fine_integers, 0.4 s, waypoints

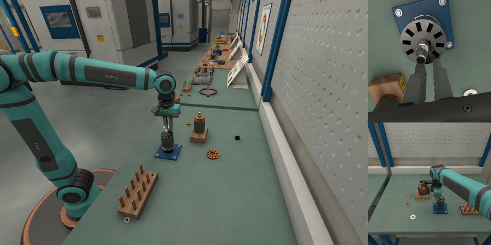R 465 303 121, 0 0 -100, -98 -21 0, 12. Camera 829 -254 555, -38 76 -52, 90 43 -3
46504,30330,12098,24439,-19688,-24,1176

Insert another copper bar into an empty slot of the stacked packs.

46427,28356,18447,24446,-19700,-36,1176
